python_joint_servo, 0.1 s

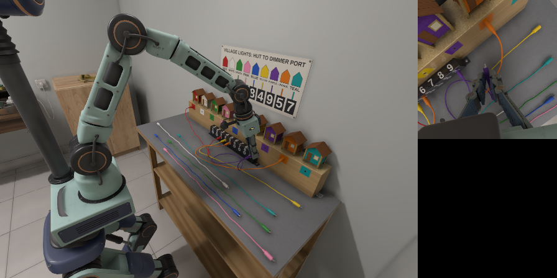R joints 0 24 -22 100 12 38 -6, 577 -180 131, 31 -13 -94, -35 -94 1, 11. Torso joints 281. Base. Camera 51 -600 598, 49 69 -53, 82 -57 2
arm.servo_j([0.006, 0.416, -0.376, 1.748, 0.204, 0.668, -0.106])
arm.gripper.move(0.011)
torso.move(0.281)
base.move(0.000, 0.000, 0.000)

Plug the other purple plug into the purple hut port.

arm.servo_j([0.049, 0.429, -0.315, 1.725, 0.246, 0.674, -0.275])
arm.gripper.move(0.000)
